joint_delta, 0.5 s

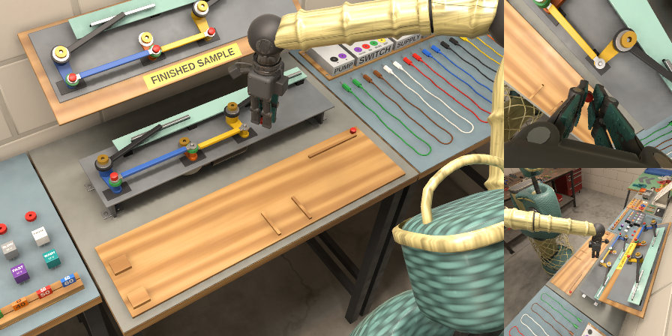R joints 140 37 39 101 -54 -71 15, 741 -241 177, 0 0 -100, 42 -91 0, 12. Torso joints 540. Camera -17 416 1120, 51 -42 -75, -61 -79 3

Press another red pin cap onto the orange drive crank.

R442384553416542510536488
